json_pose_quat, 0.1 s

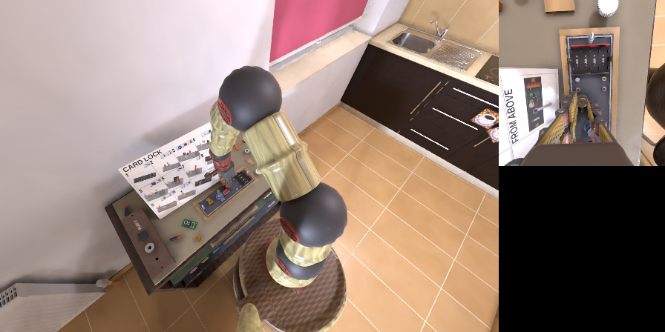R 475 41 46, 0 0 -100, -98 -22 0, 19. Base. Camera 38 158 901, 47 -26 -84, -49 -87 0
{"arm": {"position": [0.475, 0.041, 0.046], "rotation": [0.001, 0.781, -0.624, 0.000], "gripper": 0.019}, "base": [0.000, 0.000, 0.000]}

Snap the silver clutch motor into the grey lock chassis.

{"arm": {"position": [0.476, 0.041, 0.047], "rotation": [0.002, 0.781, -0.624, 0.001], "gripper": 0.034}}
